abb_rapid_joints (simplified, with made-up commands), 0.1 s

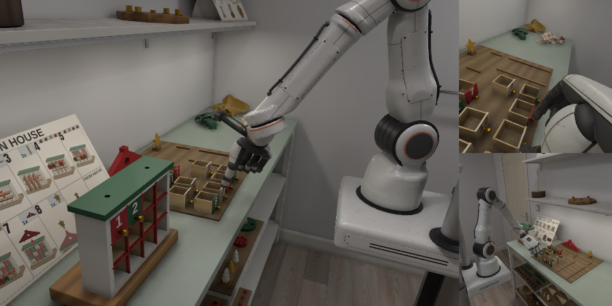R joints -24 9 135 -76 59 150, 512 22 953, 37 1 -93, 3 -100 0, 33, tips 21 29 176, 21 104 178, 9 61 105, -14 57 94, -30 56 84. Torso joints 568. Base. Camera 232 948 1427, 27 -88 -38, -94 -32 7
MoveAbsJ [-24.3,9.5,135.4,-75.7,59.4,149.8], v10, fine, tool0;
g_MoveTo 32.7;
Set_thumb [21.5,28.6,176.2];
Set_index [21.1,103.9,178.1];
Set_middle [9.2,61.3,104.7];
Set_ring [-14.2,57.3,93.5];
Set_little [-30.2,55.7,84.3];
Set_torso [568.4];
Set_base [0.0,0.0,0.0];

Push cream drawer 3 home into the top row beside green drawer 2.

MoveAbsJ [-24.4,9.9,135.3,-75.9,59.4,150.3], v20, fine, tool0;
g_MoveTo 32.2;
Set_index [21.0,103.3,178.0];
Set_middle [8.8,61.9,104.2];
Set_ring [-14.3,57.4,93.0];
Set_little [-29.9,55.7,84.5];
